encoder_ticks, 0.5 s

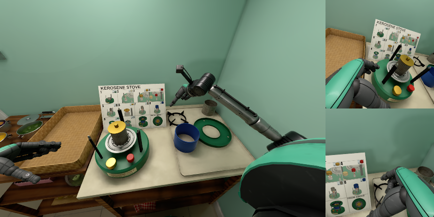R joints 24 58 -12 121 38 -76 88, 533 -298 263, 39 41 -83, 72 -69 0, 64, tips 15 -7 125, 15 100 126, 6 44 74, -10 40 66, -21 39 59. L joints 0 33 21 122 83 -82 29, 400 219 241, -15 -79 -59, -99 11 10, 96, tips 15 12 123, 21 -106 124, 4 -106 125, -13 -107 122, -28 -104 102. Torso joints 310. Base. Head -23 35. Camera 108 -35 579, 72 -33 -61, -40 -92 2
2319,2713,1915,3423,2475,1181,3049,64,15,-7,125,15,100,126,6,44,74,-10,40,66,-21,39,59,2045,2426,2282,3440,2990,1110,2381,96,15,12,123,21,-106,124,4,-106,125,-13,-107,122,-28,-104,102,310,0,0,2048,1782,2441

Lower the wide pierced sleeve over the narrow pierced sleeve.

2340,2718,1906,3349,2381,1097,3158,64,15,-7,125,15,101,126,6,43,73,-10,40,66,-21,39,59,2045,2426,2282,3440,2990,1110,2380,96,15,12,123,21,-106,124,4,-106,125,-13,-107,122,-28,-104,102,310,0,0,2048,1782,2441
